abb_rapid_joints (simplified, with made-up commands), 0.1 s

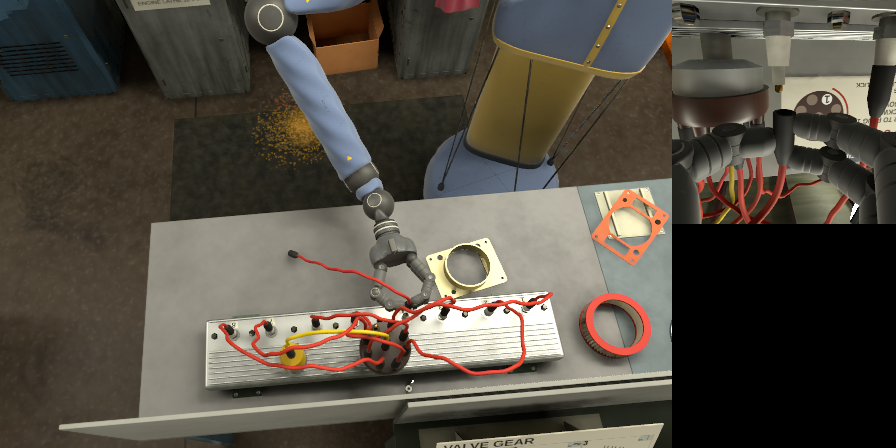R joints 76 53 -123 105 47 -14 -16, 885 -175 157, 83 55 -1, -55 83 6, 9, tips 0 -17 158, 15 15 159, -15 14 159. Torso joints 764. Base. Camera 1238 -183 1350, -38 -17 -91, -34 94 -3
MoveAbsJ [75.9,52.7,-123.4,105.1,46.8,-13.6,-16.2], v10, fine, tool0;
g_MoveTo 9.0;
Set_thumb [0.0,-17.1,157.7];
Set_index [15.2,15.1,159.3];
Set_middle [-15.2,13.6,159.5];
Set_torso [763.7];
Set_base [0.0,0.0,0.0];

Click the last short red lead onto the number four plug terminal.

MoveAbsJ [74.9,51.4,-122.7,103.4,48.2,-13.2,-17.2], v100, fine, tool0;
g_MoveTo 0.0;
Set_thumb [0.0,5.4,142.8];
Set_index [15.2,-4.4,148.1];
Set_middle [-15.2,-5.6,148.8];
Set_base [0.0,0.1,0.0];
